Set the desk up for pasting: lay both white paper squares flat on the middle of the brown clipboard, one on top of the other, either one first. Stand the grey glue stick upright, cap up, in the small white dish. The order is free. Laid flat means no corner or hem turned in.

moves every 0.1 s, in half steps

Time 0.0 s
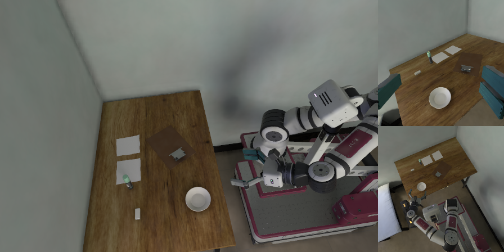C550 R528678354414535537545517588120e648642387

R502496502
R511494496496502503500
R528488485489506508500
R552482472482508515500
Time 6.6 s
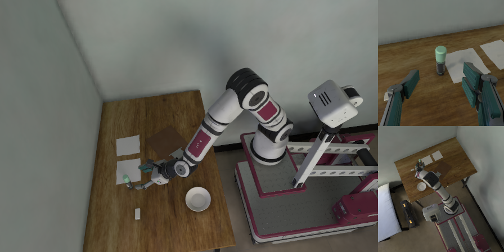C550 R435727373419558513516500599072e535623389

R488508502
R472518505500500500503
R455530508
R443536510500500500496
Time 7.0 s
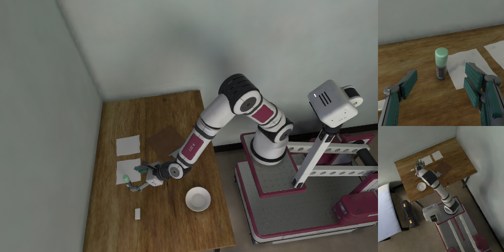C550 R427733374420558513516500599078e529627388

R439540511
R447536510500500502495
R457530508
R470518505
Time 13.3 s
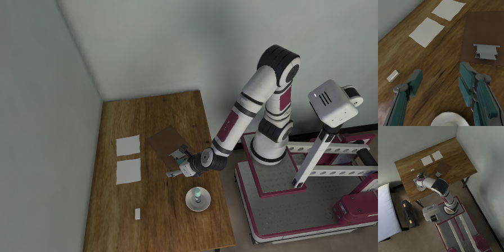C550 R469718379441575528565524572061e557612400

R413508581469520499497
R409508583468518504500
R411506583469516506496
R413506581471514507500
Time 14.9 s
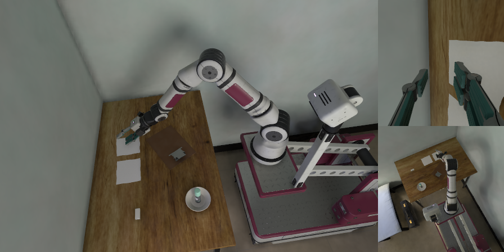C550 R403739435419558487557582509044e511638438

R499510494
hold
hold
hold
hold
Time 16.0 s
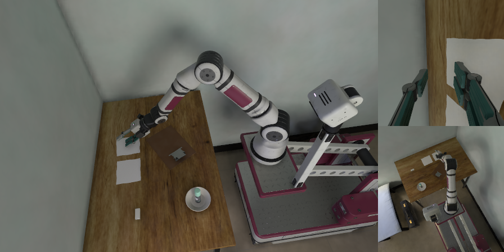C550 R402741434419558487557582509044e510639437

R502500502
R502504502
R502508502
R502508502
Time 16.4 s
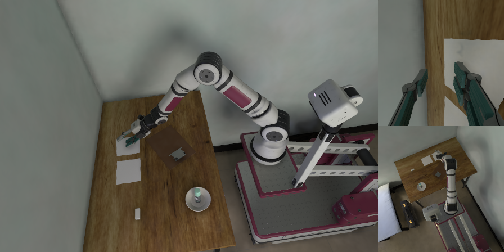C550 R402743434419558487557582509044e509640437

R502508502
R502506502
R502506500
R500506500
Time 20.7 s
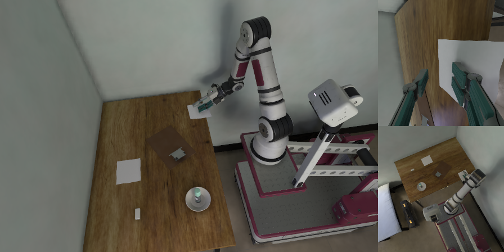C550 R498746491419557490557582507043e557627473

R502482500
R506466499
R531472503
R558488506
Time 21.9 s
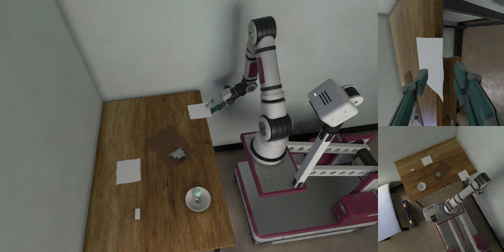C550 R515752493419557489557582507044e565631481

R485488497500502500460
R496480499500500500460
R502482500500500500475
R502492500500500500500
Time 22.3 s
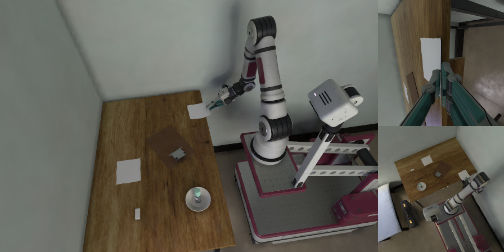C550 R513749493419557490557582507001e564629478

hold
hold
hold
hold
R500476498
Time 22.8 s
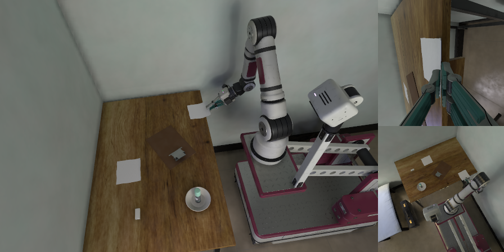C550 R513749493419557490557582507001e564629478

R496452499
R491426497500496500500
R489410496500492500500
R479400485500488500500
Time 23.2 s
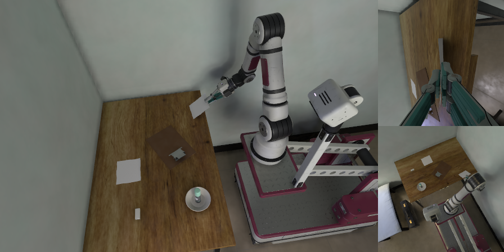C550 R511733492419558487557582509001e566620465

R466404471500484502500
R450430450500482502500
R437458430500482500500
R428482417498482500500
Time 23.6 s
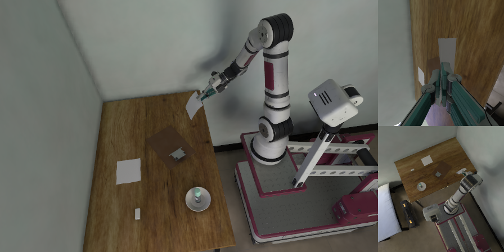C550 R498720480422558476556581517001e567613449

R426492414498482502500
R426496416500482502500
R426496416500480500500
R428496415500480500500
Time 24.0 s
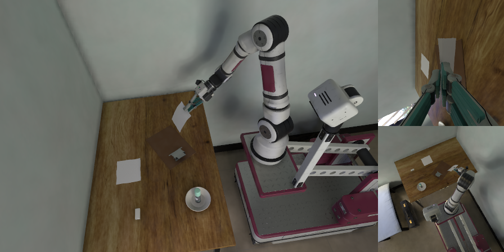C550 R481720462426558465553582524001e562613445

R428498417500482502500
R430498417500482502500
R431500419500482500500
R446512435500486500500
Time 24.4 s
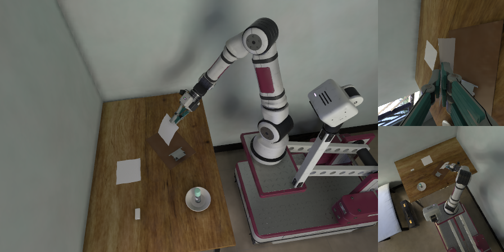C550 R467720445431558456549582530001e554614444

R466528455500488502500e462520527
R493544483500492502500
R515556505500496502500
R523556516500498500500
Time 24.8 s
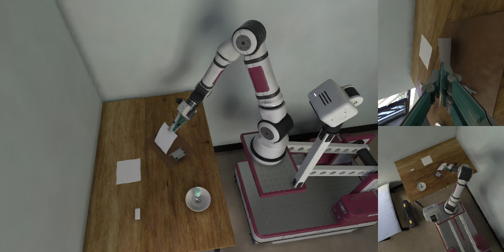C550 R463730440433557452546582533001e546619451

R521552515
R518548511
R514544510
R512538508
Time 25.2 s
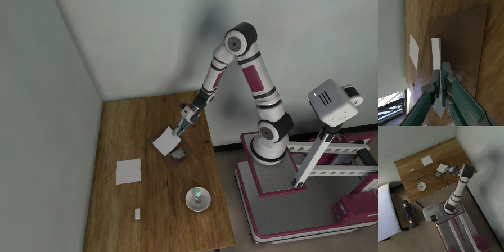C550 R467742443434557452547582533001e540625460

R509532504
R506516501
R502502500
hold
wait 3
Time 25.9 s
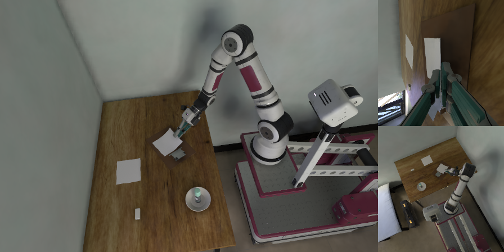C550 R468746444434558452547582533001e538628463

R502496500500500500515
hold
hold
hold
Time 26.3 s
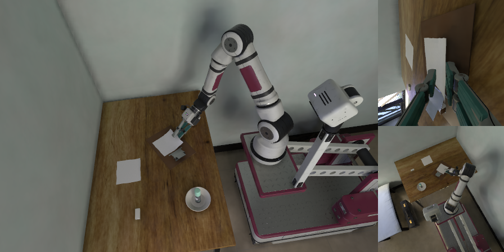C550 R468746444434558452547582533016e538628463

hold
hold
R518492511
R533484523
R533460525500502502500
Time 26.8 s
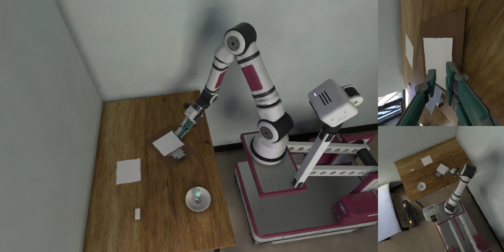C550 R472744447434558452547582533016e540627463

R518440511500504502505
R477442476500510500500
R434458441500516500507
R411470423500518500500
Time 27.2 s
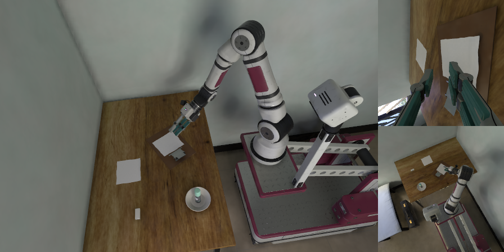C550 R464733439429557458549582529026e545620452

R409476423500518500504
R409478421500518500500
R408478419500520500504
R408480419500520500500
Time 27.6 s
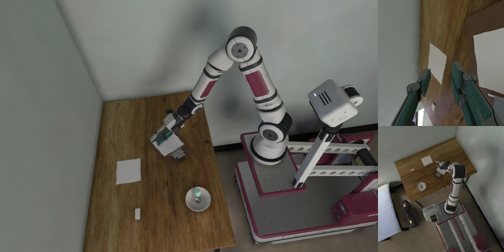C550 R443729423425558468553582522035e538620442

R409480421500520502505
R406480417500520502500
R409484421502518500504
R414500428502518500500
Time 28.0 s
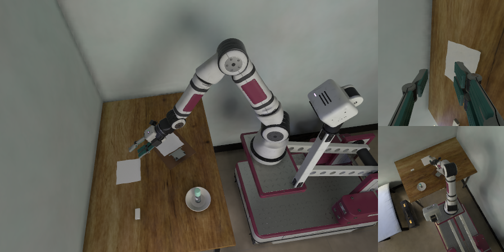C550 R423726406421558479556582515044e528622428

R424522440500518502500
R437548456500516502500
R453564474500514500500
R469558487
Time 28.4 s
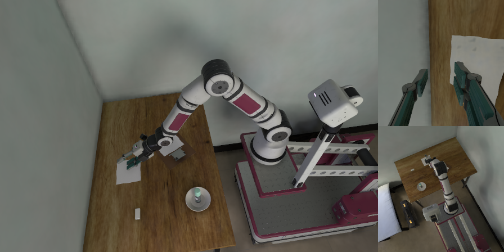C550 R411736398419558487557582509044e515632413

R485542495502504502500
R494522501
hold
R500496502
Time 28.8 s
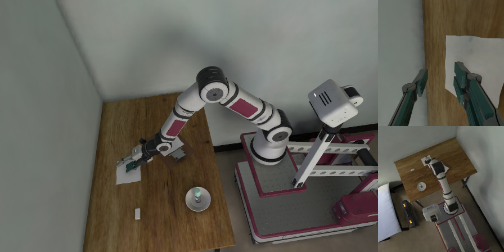C550 R409742397419557489557582508044e511636410

hold
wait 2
R502496502
R503496504
hold
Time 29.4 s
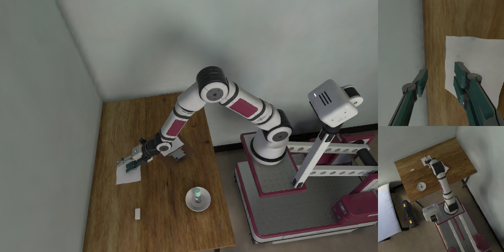C550 R409742398419557489557582508044e511636410

hold
hold
R500504500
R502512500
R502514500
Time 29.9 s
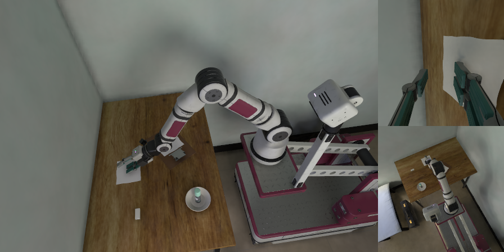C550 R409744397419557489557582508044e510637410

R503510504e490510510
R498506513e491508518
R494502525
R489500543
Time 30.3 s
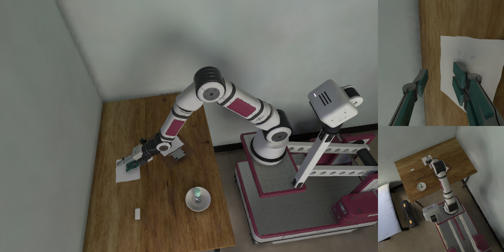C550 R408745401419557488557582508043e508638413

R485500562
R480500581
R478500593
R480500603
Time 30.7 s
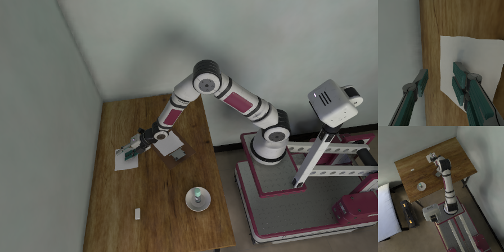C550 R403746418419557489557582508043e507640425

R483500607
R487500606
R491500607
R499500608e516522601
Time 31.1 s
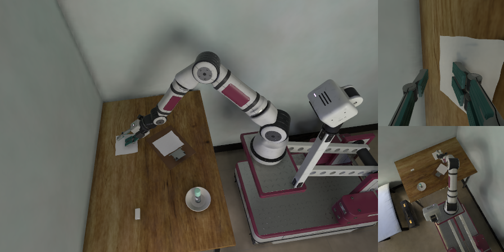C550 R400746441419557489557582508043e508644443

R507500608
R518500602
R529498603
R542498598
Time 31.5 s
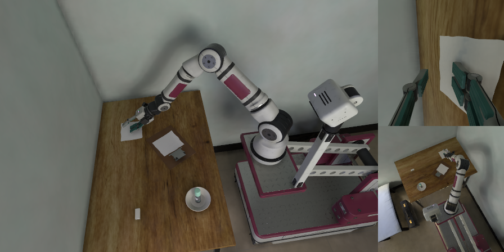C550 R405746463419557489557582508043e515647463

R557500591498502500500
R569500577
R579500569
R590498559e567486547
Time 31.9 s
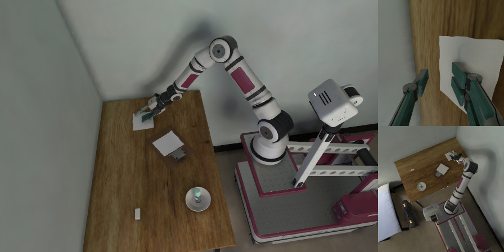C550 R420746479418557489556582507043e527646476

R596498546
R600498537
R603498530
R606500526500500498500
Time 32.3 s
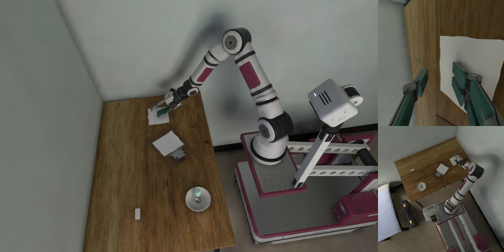C550 R442746487418557489556582507043e541640481

R605500520
R606500515e560476505
R606498511e562478505
R605498510
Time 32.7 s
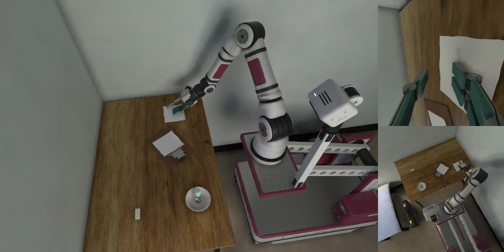C550 R464746490419557490557582507043e554635482

R607498509
R609500507
R603500506
R594498505
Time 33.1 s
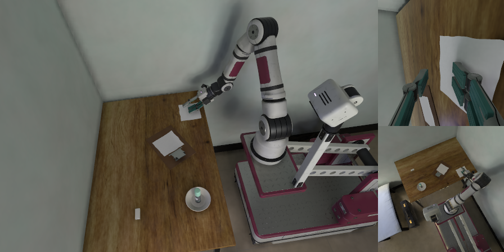C550 R484746491419557490557582507043e565630480

R578498502
R559498502
R539500501
R522500500e517500503
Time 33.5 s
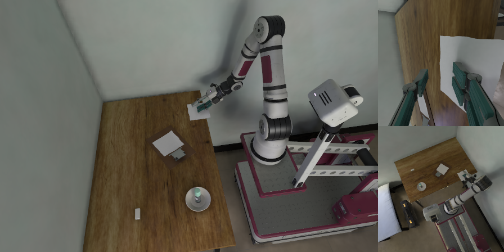C550 R497746492419557489557582508043e571628479

hold
hold
hold
R502482500500502500500
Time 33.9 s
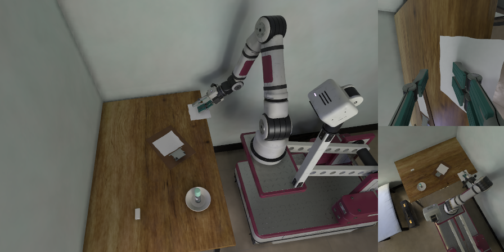C550 R497746492419557489557582507043e573629479

R506468501
R531472503
R558488506
R572494507
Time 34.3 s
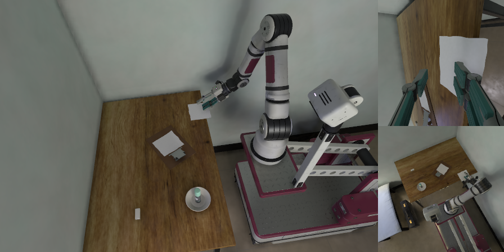C550 R506742493419557490557582507044e576625474

R572498507
R558514506
R539532503
R514542499
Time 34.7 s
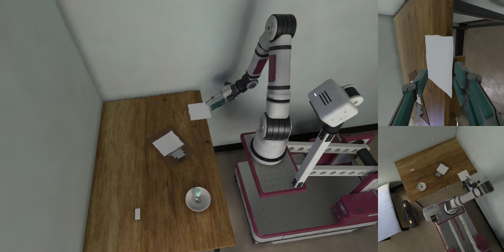C550 R516747494419557490557582507044e582626477

R496542499
R483526497
R477506496500500500460e494510511
R483488497500500500460
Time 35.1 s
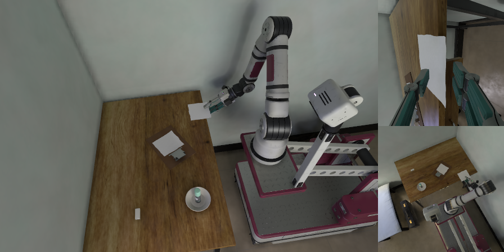C550 R512751493419557490557582507031e581632484

R496480499500500500460
R502484500
R502492500
hold
hold
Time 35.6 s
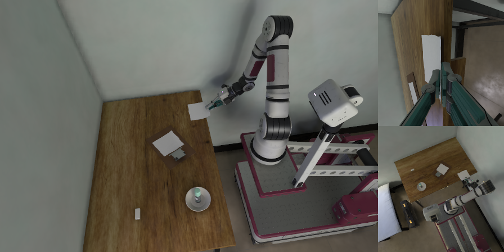C550 R512749493419557490557582507001e580630481

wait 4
R502496498
hold
hold
R502498500
hold
R502494500
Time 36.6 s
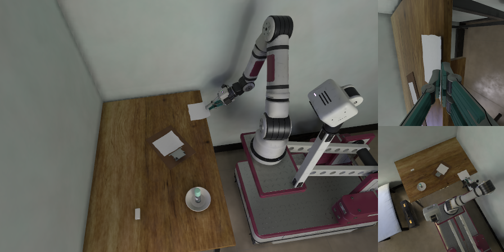C550 R512749493419557490557582507001e580630482

R500476498
R496456499
R493432497500496500500
R489410496500494500500
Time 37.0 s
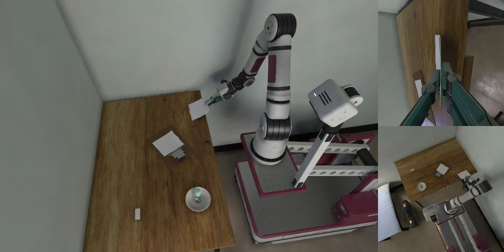C550 R511741493419557489557582508001e579624473

R479400487500488500500
R469408473500484500500
R450430450500482502500
R437458430498482502500
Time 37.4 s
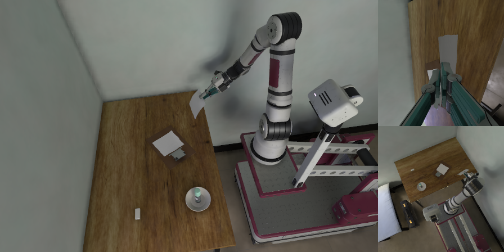C550 R504722487421558481556582514001e576614455

R429480421498480500500
R428490417500480500500
R428496417500482502500e478502500
R428496415500482502500e477504506
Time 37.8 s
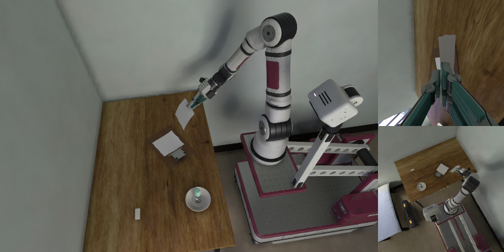C550 R487720469424558469554582521001e570613451

R430496417500482502500
R430496415500480502500
R430498417500480500500
R431498423500482500500
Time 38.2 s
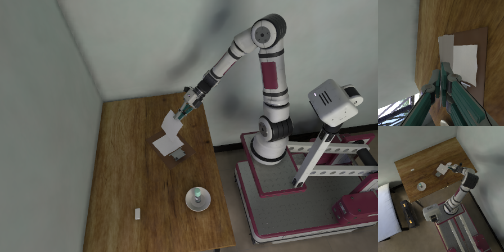C550 R469720449430558457549582530001e563615453

R441508429500484500500
R460522446500486502500
R488542476
R511554502500496500500
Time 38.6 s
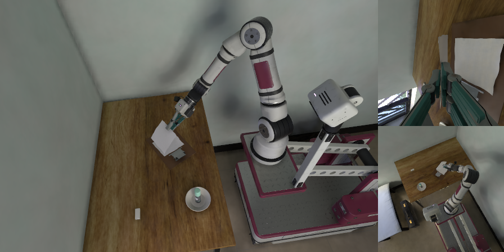C550 R461725439434557452546582534001e554620459

R523558514500498500500
R523552516e490536555
R519548515
R514542510
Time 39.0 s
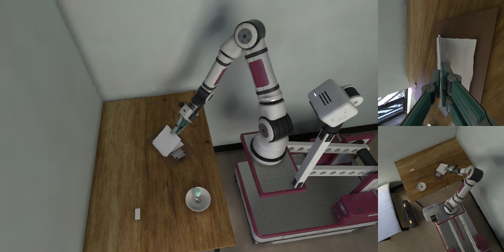C550 R466739443434557451546582534001e551627471

R512538508
R509530504
R507516503
hold
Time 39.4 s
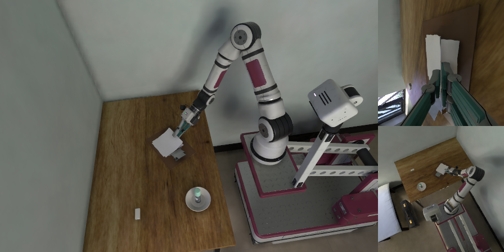C550 R467745444434557451546582534001e549632476

R502496500
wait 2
R498496502
R497496505
R499496504
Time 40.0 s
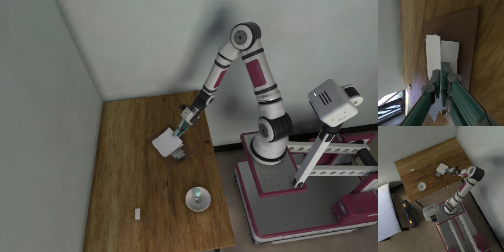C550 R467745444434557451546582534001e548632476

hold
hold
hold
R502496500500500500515
hold
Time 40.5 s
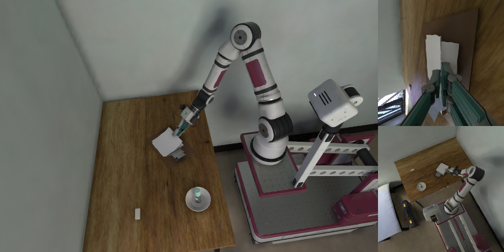C550 R467745444434557451546582534002e548632476

hold
hold
hold
hold
R516494509
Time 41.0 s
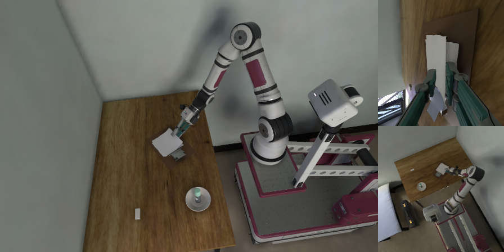C550 R467745445434557451546582534016e548632476

R531486523500500500513
R542468531
R544450533500500500540
R542426531500500500538
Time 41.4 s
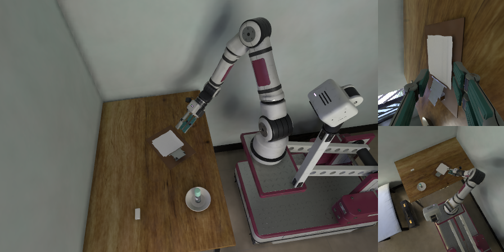C550 R476737451434558452547582534052e556626472

R535408524500498500540
R526402518500498500540
R517408513500500500539
R512430508
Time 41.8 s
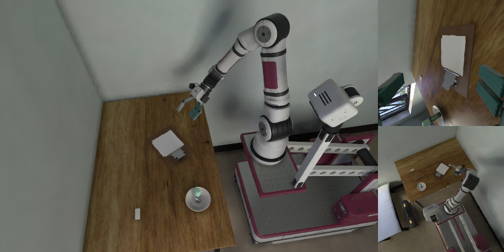C550 R481718455434558452547581535120e565615453

R507452505
R502476502
R502490500
R502496500498500502500
